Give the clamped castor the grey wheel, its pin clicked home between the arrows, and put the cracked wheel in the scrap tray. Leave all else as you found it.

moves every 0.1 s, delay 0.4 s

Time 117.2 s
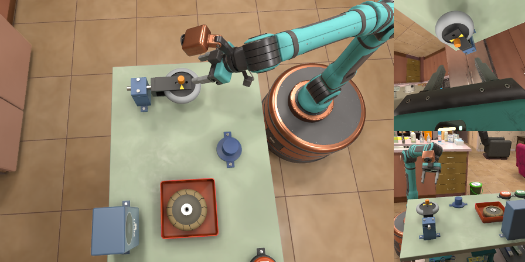C573 R501696358430569519474500403071

hold
hold
hold
hold
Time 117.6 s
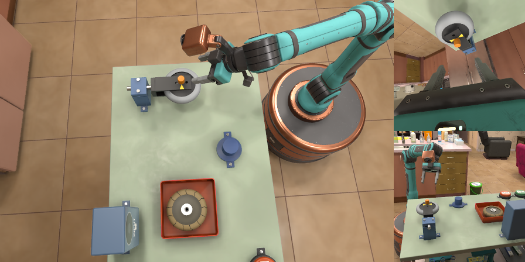C573 R501696358430569519474500403071

hold
hold
hold
hold
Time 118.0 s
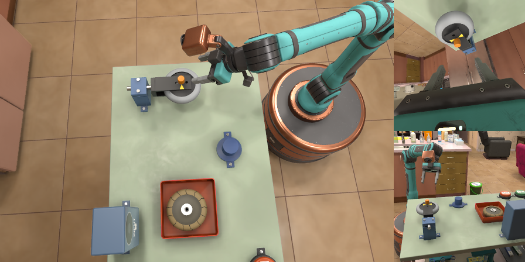C573 R501696358430569519474500403071

done
